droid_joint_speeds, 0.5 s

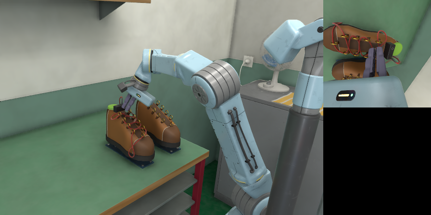R joints -65 24 -81 94 26 83 17, 549 116 204, 35 32 -88, 82 36 45, 5. Torso joints 341. Base. Camera -193 708 563, 64 -68 -36, -71 -70 5

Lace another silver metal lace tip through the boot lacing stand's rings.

[0.36, -0.01, 0.56, -0.50, -0.89, 0.42, -1.32, 1.00, 0.000, 0.000, 0.000, 0.000]
